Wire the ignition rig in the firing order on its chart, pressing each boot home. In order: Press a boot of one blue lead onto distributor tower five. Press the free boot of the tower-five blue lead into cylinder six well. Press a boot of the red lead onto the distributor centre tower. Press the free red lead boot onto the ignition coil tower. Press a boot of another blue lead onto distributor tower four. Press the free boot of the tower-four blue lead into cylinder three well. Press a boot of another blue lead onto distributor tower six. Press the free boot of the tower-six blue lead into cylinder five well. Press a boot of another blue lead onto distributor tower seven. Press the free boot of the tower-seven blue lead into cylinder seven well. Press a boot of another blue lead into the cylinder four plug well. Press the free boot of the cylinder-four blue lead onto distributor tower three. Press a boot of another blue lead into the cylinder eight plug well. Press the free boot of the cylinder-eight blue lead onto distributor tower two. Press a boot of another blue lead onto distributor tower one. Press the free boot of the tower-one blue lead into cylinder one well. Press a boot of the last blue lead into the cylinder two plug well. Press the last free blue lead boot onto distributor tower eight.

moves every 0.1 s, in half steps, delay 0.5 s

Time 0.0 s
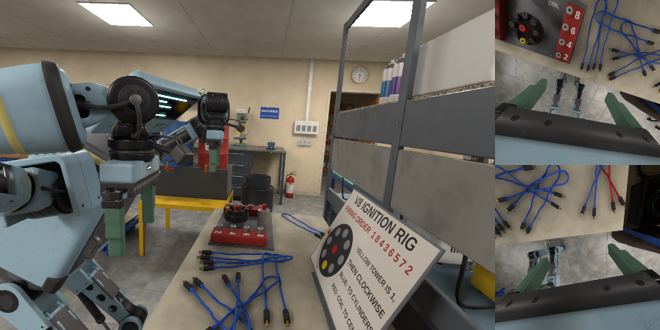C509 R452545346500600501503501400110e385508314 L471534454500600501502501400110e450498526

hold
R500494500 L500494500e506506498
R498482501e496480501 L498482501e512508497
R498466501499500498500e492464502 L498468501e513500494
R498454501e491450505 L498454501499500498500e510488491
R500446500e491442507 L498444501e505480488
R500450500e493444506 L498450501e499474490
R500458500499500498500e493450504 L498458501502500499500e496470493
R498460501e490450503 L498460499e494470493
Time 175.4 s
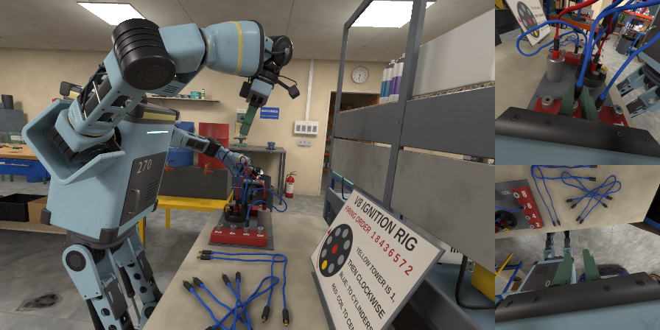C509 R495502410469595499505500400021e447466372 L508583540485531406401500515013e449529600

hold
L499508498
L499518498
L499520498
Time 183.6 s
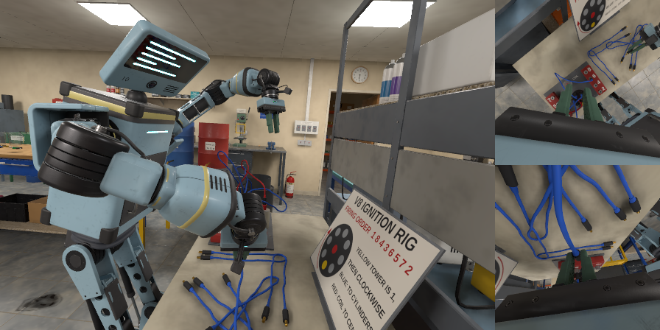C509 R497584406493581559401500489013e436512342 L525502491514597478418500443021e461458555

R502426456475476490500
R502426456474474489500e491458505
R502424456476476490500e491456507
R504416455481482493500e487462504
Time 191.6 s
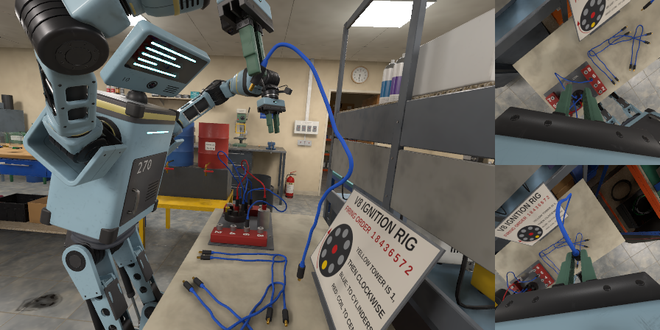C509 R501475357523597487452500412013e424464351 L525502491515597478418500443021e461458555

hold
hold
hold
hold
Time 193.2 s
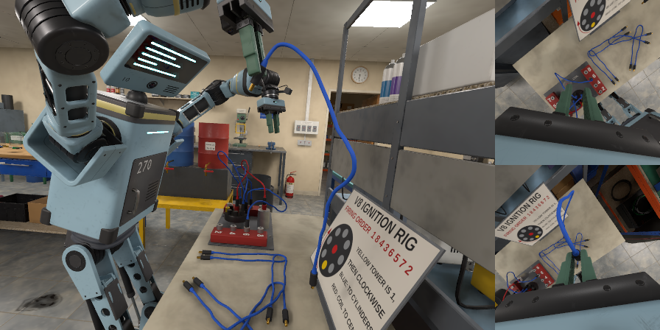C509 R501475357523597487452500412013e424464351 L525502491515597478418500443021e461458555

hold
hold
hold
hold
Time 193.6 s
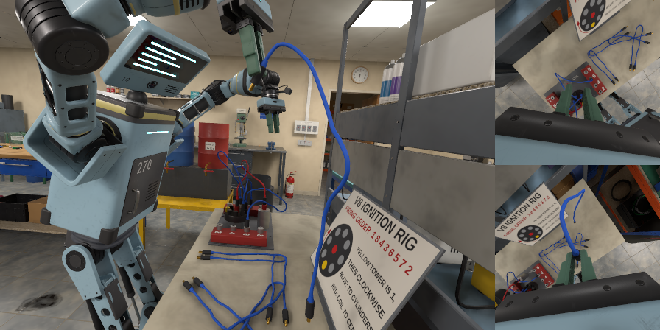C509 R501475357523597487452500412013e424464351 L525502491515597478418500443021e461458555

hold
hold
hold
hold
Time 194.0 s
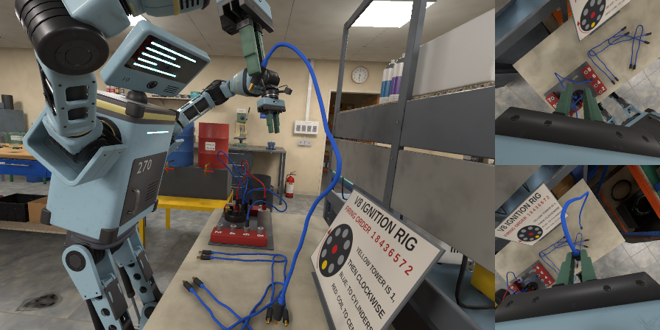C509 R501475357523597487452500412013e424464351 L525502491515597478418500443021e461458555

hold
hold
hold
hold
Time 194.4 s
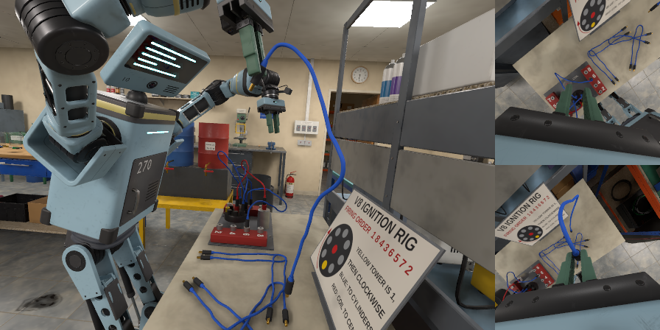C509 R501475357523597487452500412013e424464351 L525502491515597478418500443021e461458555

hold
hold
hold
hold
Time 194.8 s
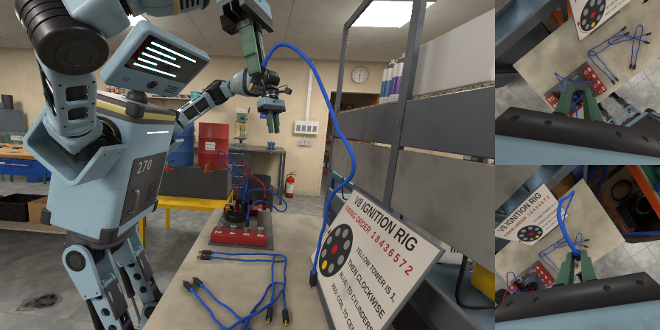C509 R501475357523597487452500412013e424464351 L525502491515597478418500443021e461458555

hold
hold
hold
hold
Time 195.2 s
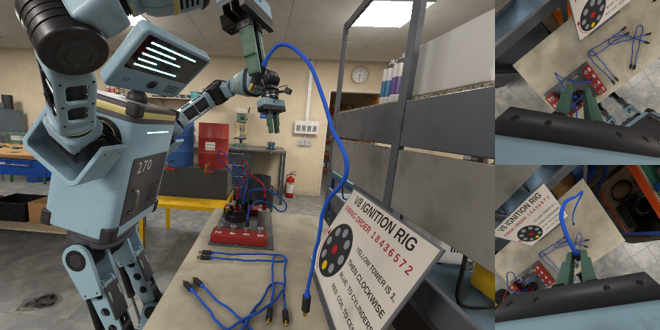C509 R501475357523597487452500412013e424464351 L525502491515597478418500443021e461458555

hold
hold
hold
hold
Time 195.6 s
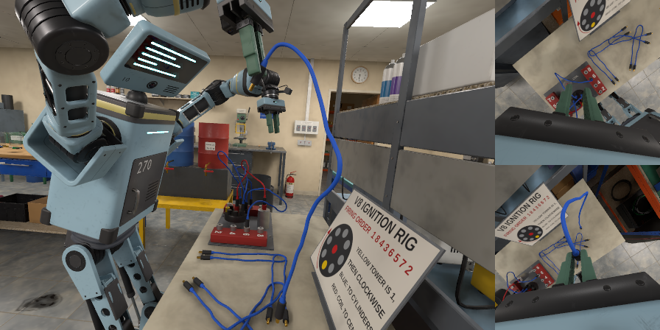C509 R501475357523597487452500412013e424464351 L525502491515597478418500443021e461458555

hold
hold
hold
hold
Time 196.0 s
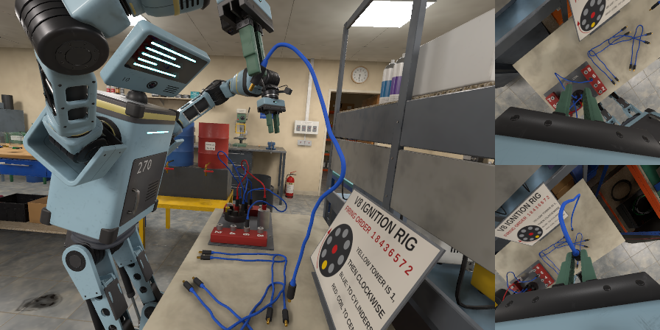C509 R501475357523597487452500412013e424464351 L525502491515597478418500443021e461458555

hold
hold
hold
hold
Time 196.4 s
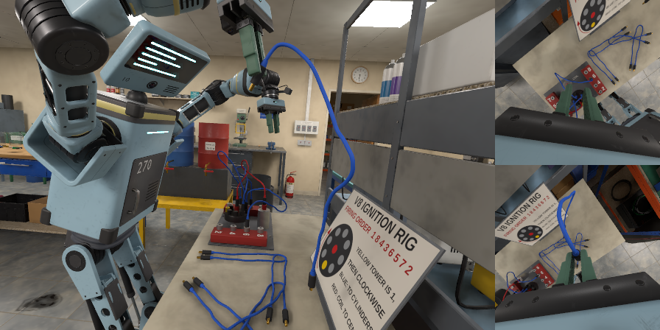C509 R501475357523597487452500412013e424464351 L525502491515597478418500443021e461458555

hold
hold
hold
hold
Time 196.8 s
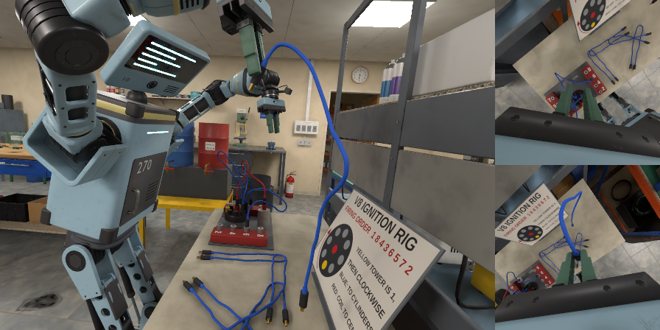C509 R501475357523597487452500412013e424464351 L525502491515597478418500443021e461458555

hold
hold
hold
hold
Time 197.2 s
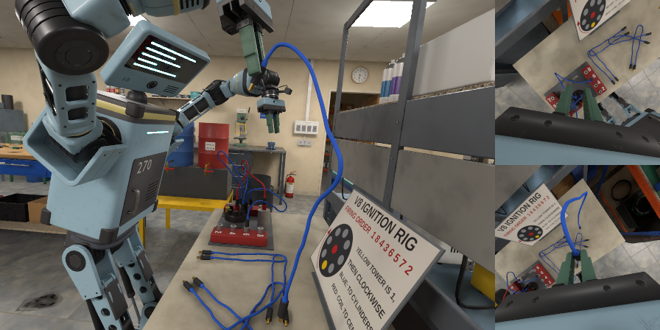C509 R501475357523597487452500412013e424464351 L525502491515597478418500443021e461458555

hold
hold
hold
hold
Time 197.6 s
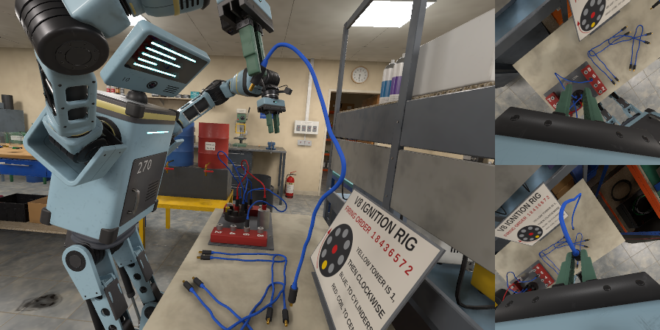C509 R501475357523597487452500412013e424464351 L525502491515597478418500443021e461458555

hold
hold
hold
hold
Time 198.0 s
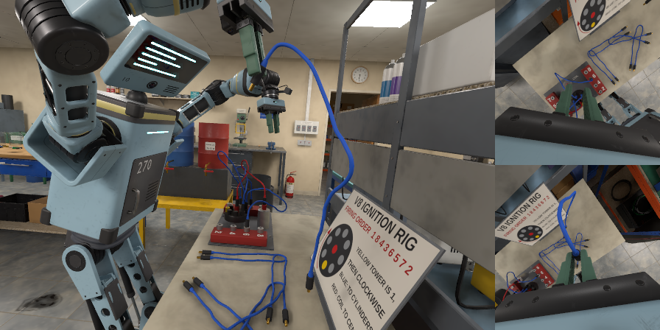C509 R501475357523597487452500412013e424464351 L525502491515597478418500443021e461458555

hold
hold
hold
hold
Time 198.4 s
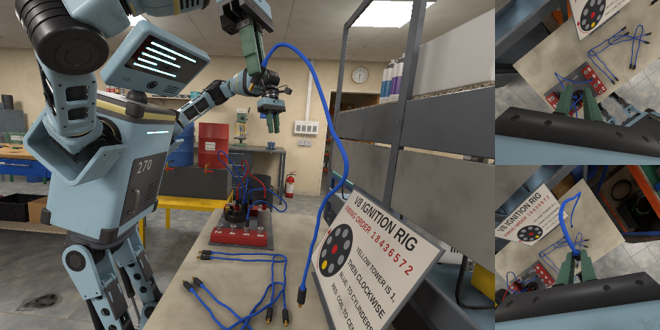C509 R501475357523597487452500412013e424464351 L525502491515597478418500443021e461458555

hold
hold
hold
hold
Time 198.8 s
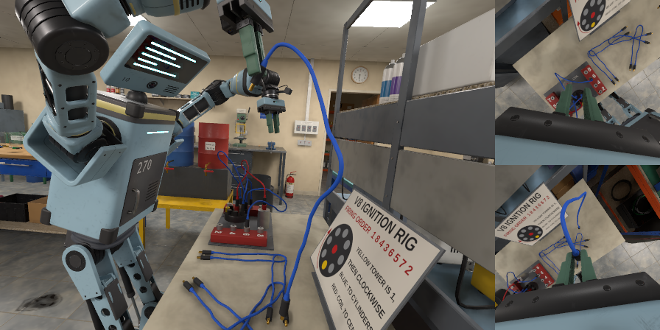C509 R501475357523597487452500412013e424464351 L525502491515597478418500443021e461458555

hold
hold
hold
hold
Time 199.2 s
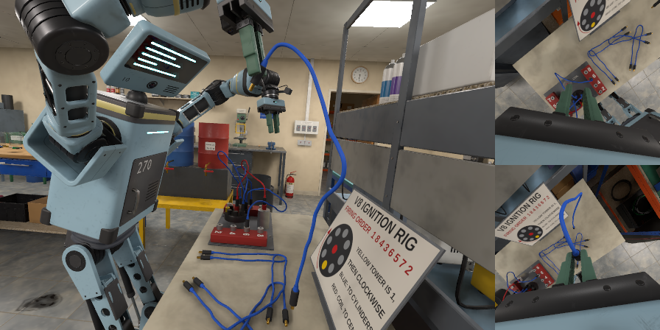C509 R501475357523597487452500412013e424464351 L525502491515597478418500443021e461458555

hold
hold
hold
hold
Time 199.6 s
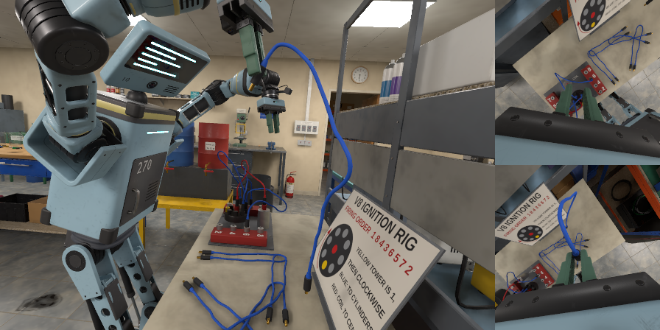C509 R501475357523597487452500412013e424464351 L525502491515597478418500443021e461458555

hold
hold
hold
hold
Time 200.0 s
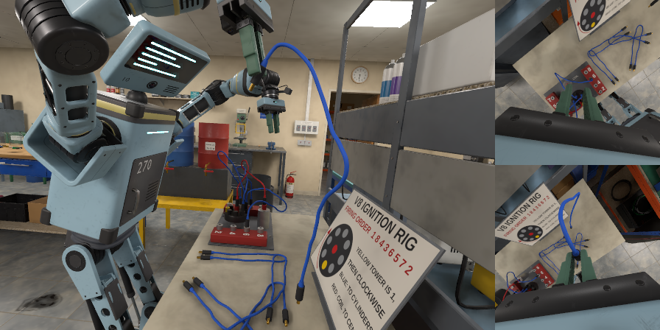C509 R501475357523597487452500412013e424464351 L525502491515597478418500443021e461458555

hold
hold
hold
hold
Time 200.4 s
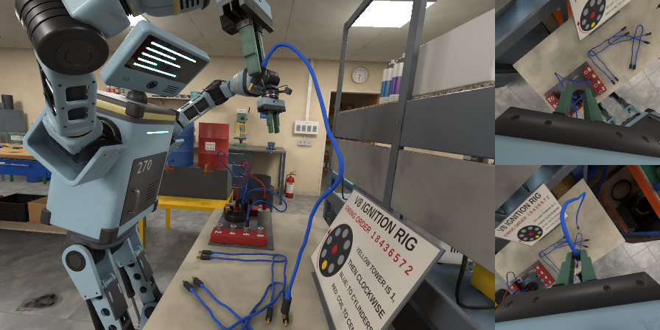C509 R501475357523597487452500412013e424464351 L525502491515597478418500443021e461458555

hold
hold
hold
hold
